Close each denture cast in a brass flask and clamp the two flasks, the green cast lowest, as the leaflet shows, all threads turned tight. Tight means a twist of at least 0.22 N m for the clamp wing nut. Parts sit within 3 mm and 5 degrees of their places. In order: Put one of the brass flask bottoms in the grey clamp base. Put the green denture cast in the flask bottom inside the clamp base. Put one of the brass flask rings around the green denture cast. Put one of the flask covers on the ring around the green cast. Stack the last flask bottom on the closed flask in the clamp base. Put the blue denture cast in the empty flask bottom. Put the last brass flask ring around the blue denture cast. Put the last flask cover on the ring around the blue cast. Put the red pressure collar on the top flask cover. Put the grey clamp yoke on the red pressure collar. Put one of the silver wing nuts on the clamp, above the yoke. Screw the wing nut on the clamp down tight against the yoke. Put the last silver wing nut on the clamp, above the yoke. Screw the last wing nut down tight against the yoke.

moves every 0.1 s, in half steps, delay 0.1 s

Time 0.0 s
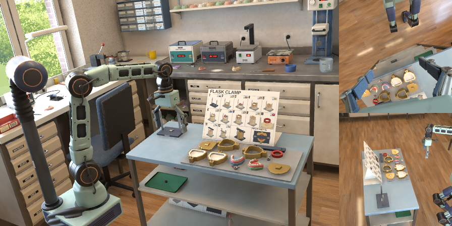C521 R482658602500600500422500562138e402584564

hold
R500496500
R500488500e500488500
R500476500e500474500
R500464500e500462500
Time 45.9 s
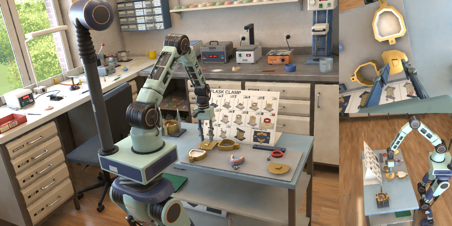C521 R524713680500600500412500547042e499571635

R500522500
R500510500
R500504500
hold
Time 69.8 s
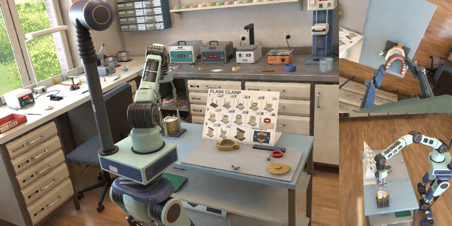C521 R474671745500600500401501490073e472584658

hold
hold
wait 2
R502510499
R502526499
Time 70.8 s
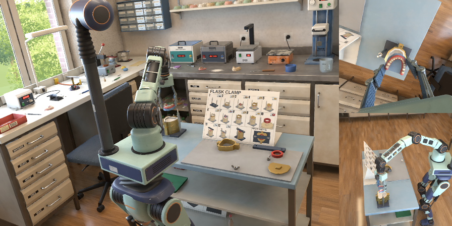C521 R474681745500600500401500490073e473587660

R500560500
R500540500
R500526500
R500520500
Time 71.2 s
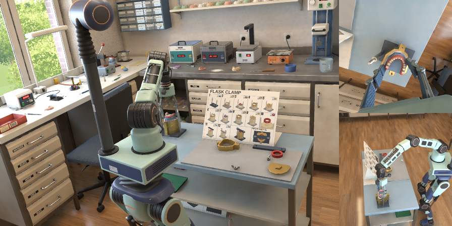C521 R474695745500600500401500490073e473593663

R500518500
R500516500
hold
hold
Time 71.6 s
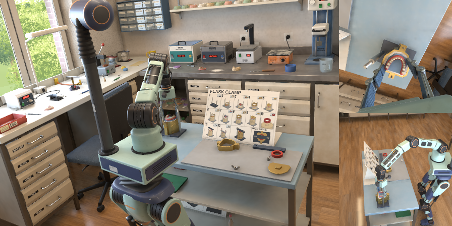C521 R475698745500600500401500490073e474595664

R500506500500500500512
hold
hold
hold
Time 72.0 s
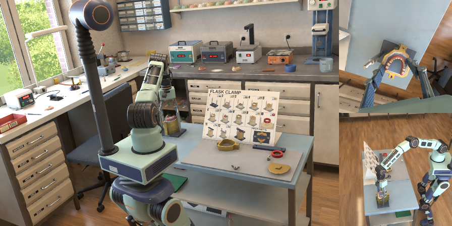C521 R474699745500600500401500490081e474595664

hold
hold
R500486500
R500468500
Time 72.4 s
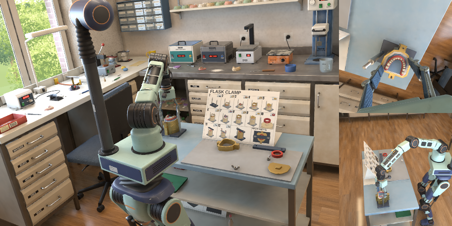C521 R474699745500600500401500490085e474595664

R502436499e505472485
R506412494e508460479
R519404482
R535414465500500500540
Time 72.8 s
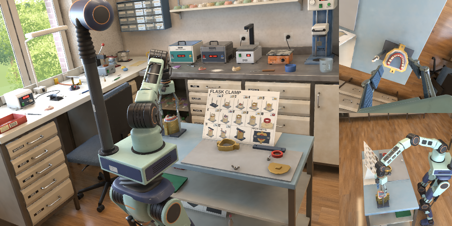C521 R475687745500600501401500490085e474589661

R555442444498500501540
R572472430498500501540
R583504421498506501540
R588526416498512501531
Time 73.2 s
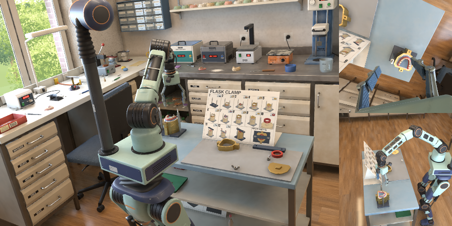C521 R486674734500600501401500490107e480575650

R586542417499518498500
R582550422499524498500
R582552422498528501500
R583554421498528501500
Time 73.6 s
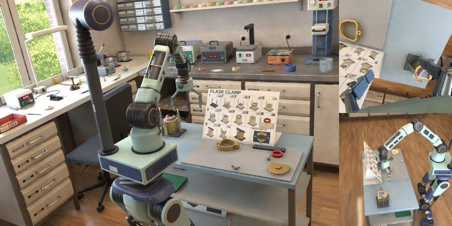C521 R505681716500600501400500503138e488569640

R583554421500528500500
R582556419499528498500
R583554421499528498500
R580554423500528500500
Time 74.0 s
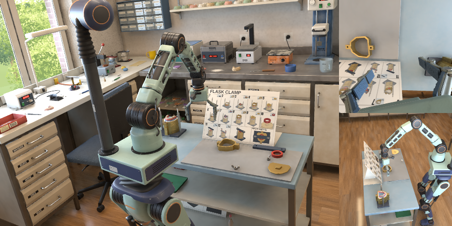C521 R523694698500600500403500524138e496569635

R581556420500528500500
R580556423499526498500
R573550431499520498500
R562544440500514500500
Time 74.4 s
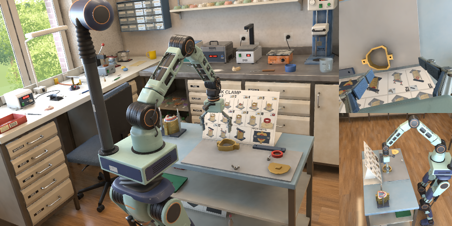C521 R541706681500600500410500544138e506573631

R545532455500510500500
R529518474
R513508490
hold
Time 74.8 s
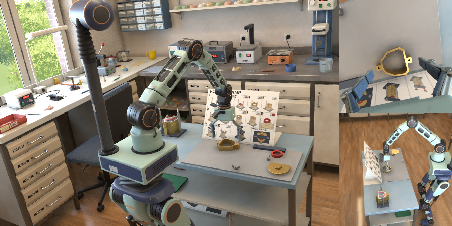C521 R551713672500600500414500551138e513577628

hold
hold
hold
hold
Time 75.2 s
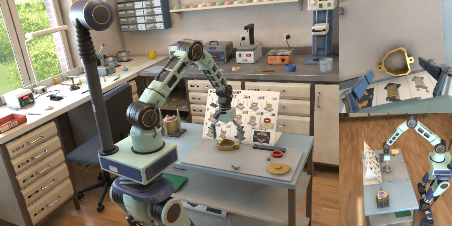C521 R552713671500600500414500551138e513577628

hold
R501514497
R500526496
R501532497
R500530500
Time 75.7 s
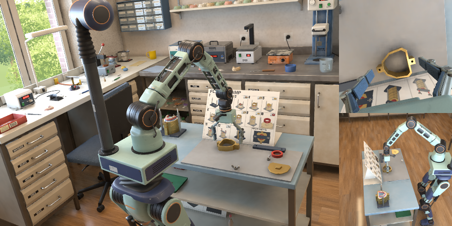C521 R552717671500600500414500551138e514579629

R500518500
hold
hold
R500500500
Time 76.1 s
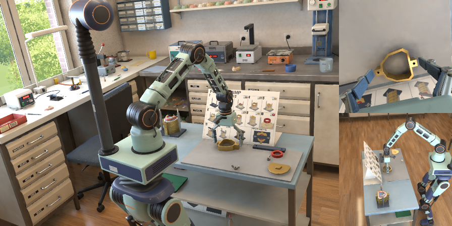C521 R552720671500600500414500551138e515581630

hold
hold
R498500501
R498502501
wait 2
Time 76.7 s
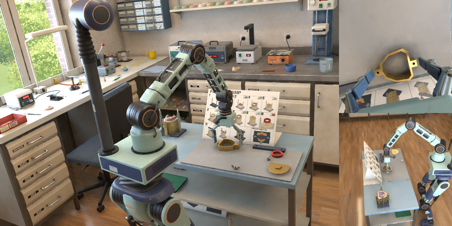C521 R552720671500600500414500551138e515581630

hold
R500500500500500500476
hold
hold
hold
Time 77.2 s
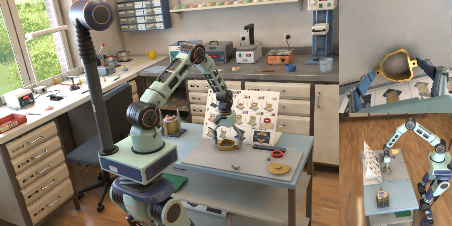C521 R552720671500600500414500551124e515582630

hold
hold
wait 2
R490488511500502500500
R478474522500506500500
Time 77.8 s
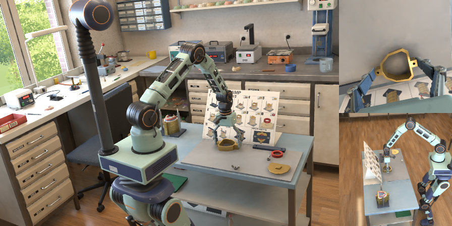C521 R552720671500600500414500551124e515581630

R466458534502512499500
R456444540500518500500
R445430553500532500500
R434424562500544500500
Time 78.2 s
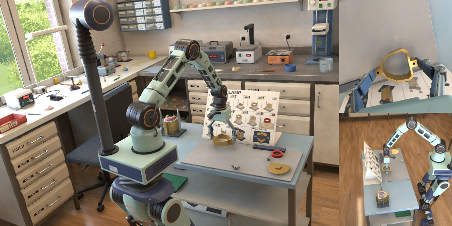C521 R545713677500600500419500558124e508576632

R427422569500550500500
R425424570500552500500
R427428569500552500500
R426430571500552500500
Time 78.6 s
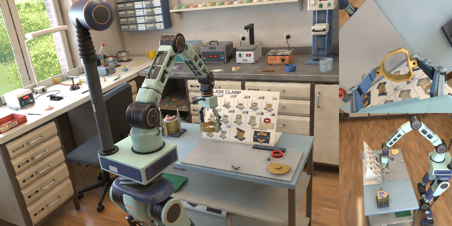C521 R529697691500600500445500583124e493568637

R422432573500552500500
R419434575502554499500
R419440575502552499500
R417446576500552500500
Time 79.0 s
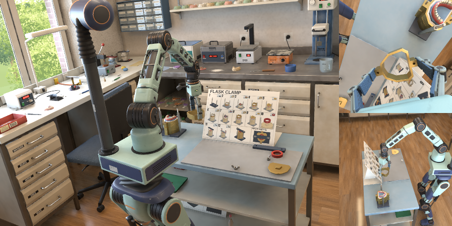C521 R513683707500600500482501598124e478565641

R415452580500554500500
R415460580502552499500
R413472581502550499500
R411484582503548501500
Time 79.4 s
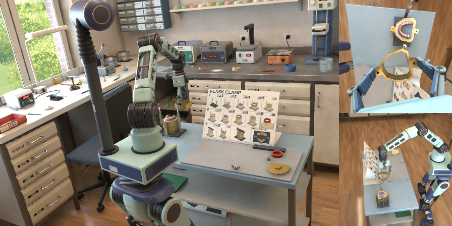C521 R494673724501600499522501598124e467569648

R421502574502538499500
R432512563502524499500
R455514545503512501500
R472510528
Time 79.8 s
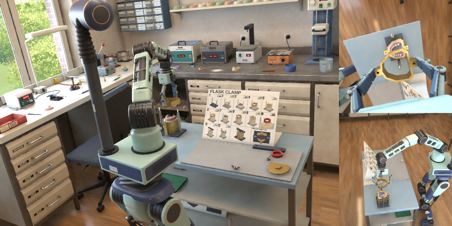C521 R477673740501600499548501587124e459580658

R490502511
R497498502
hold
R502496499500502500500
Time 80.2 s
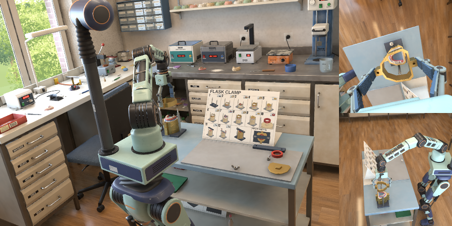C521 R473675744500600500550500587124e457584660

hold
hold
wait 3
R499494498
hold
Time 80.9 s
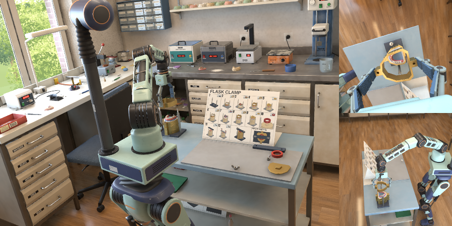C521 R473675744500600500551500586124e458584660

hold
hold
R500506500
R499520498
